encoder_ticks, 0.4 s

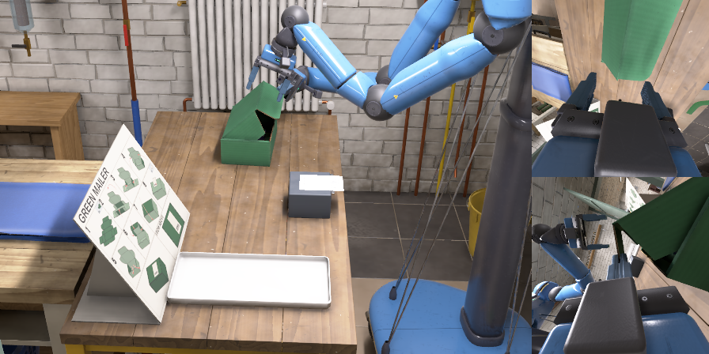R joints 32 18 68 99 -100 -30, 557 -257 150, 38 91 16, 49 -5 -87, 2. L joints -32 42 89 -9 -111 -70, 610 -79 232, 36 -5 -93, -92 12 -36, 82. Torso joints 721. Base. Camera 644 1732 1008, -2 -86 -51, -100 2 0
2411,2255,2824,3171,912,1705,2,1681,2522,3066,1940,781,1250,82,721,0,0,2048

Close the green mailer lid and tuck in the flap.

2396,2345,2591,3191,846,1309,0,1648,2622,2833,1997,785,1320,82,721,0,0,2048
